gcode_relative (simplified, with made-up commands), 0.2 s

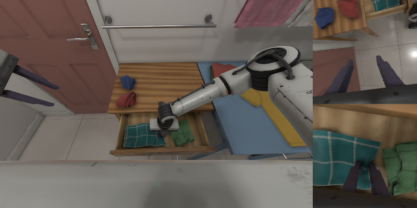R 331 -29 721, 0 4 -100, 2 -100 -4, 25. L 391 403 1012, 26 -17 -95, -97 -3 -26, 60. Base. Head 0 56. Camera 141 0 1324, 56 0 -83, 0 -100 0

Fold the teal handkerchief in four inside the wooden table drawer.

T1 G91 G1 X-0.1 Y3.3 Z0.0 A-0.2 B0.0 C0.0 S17.9
